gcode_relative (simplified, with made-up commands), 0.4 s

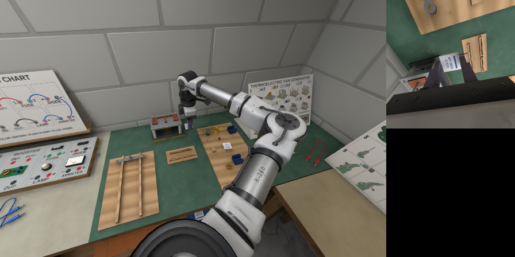R 772 -72 121, 0 0 -100, -100 -7 0, 39. Base. Camera 252 -13 589, 72 -11 -69, -15 -99 0

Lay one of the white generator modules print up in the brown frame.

G91 G1 X52.3 Y79.1 Z16.3 A-0.1 B-0.3 C1.3 S34.0
